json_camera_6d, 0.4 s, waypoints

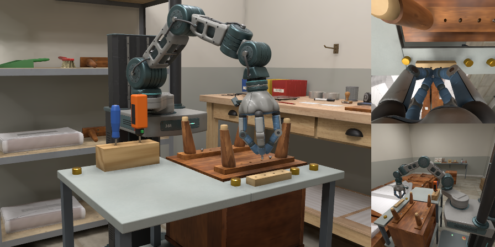R 212 69 1088, 9 100 5, 97 -7 -21, 5, tips 0 -12 157, 12 0 157, 0 12 158, -12 0 157. Base. Camera 321, 0 -99 -15
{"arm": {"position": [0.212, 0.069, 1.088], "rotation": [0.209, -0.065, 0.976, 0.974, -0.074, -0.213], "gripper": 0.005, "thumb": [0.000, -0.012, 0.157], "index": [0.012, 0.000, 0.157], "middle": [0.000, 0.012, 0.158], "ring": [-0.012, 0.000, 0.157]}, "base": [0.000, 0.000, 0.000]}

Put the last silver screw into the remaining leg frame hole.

{"arm": {"position": [0.200, 0.057, 1.174], "rotation": [0.208, -0.061, 0.976, 0.973, -0.090, -0.213], "gripper": 0.000, "thumb": [0.000, -0.001, 0.151], "index": [-0.004, 0.000, 0.148], "middle": [0.000, -0.007, 0.147], "ring": [0.005, 0.000, 0.147]}, "base": [0.000, 0.000, 0.000]}
